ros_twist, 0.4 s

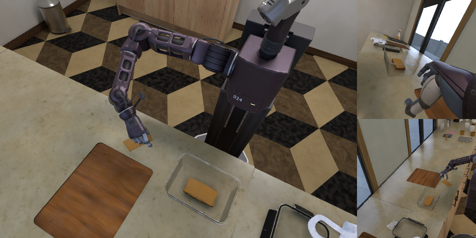R 400 -270 101, -6 50 -86, 69 65 33, 40, tips 13 3 98, 13 75 99, 5 36 62, -8 34 55, -18 33 50. Camera 717 -17 841, -51 -22 -83, -46 88 5

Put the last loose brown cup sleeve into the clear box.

twist: {linear: {x: -0.027, y: -0.127, z: -0.093}, angular: {x: -0.49, y: 0.25, z: 0.40}}
gripper: {position: 0.040}
thumb: {thumb_x: 0.000, thumb_y: 0.000, thumb_z: 0.000}
index: {index_x: 0.000, index_y: 0.000, index_z: 0.000}
middle: {middle_x: 0.000, middle_y: 0.000, middle_z: 0.000}
ring: {ring_x: 0.000, ring_y: 0.000, ring_z: 0.000}
little: {little_x: 0.000, little_y: 0.000, little_z: 0.000}
